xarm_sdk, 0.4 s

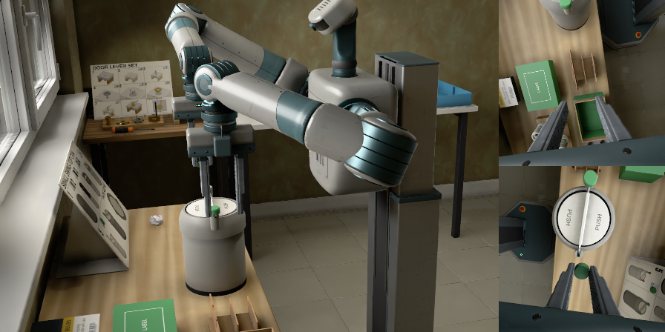R 443 37 299, 0 -1 -100, 100 -2 0, 27. L 436 426 318, 1 -1 -100, -100 2 -1, 52. Base. Camera 570 1637 804, -15 -94 -31, -99 17 -4
right.set_servo_cartesian([442.6, 37.0, 298.8, 179.9, 0.5, 89.0])
right.set_gripper_position(181)
left.set_servo_cartesian([436.3, 426.4, 317.7, -179.6, -0.3, -91.3])
left.set_gripper_position(345)
base.move(0.0, 0.0, 0.0)

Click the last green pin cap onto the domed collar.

right.set_servo_cartesian([432.0, 48.7, 305.9, 180.2, 0.1, 89.0])
right.set_gripper_position(115)
left.set_servo_cartesian([436.8, 434.4, 318.6, -179.6, 0.1, -91.2])
base.move(-0.1, 0.0, 0.0)
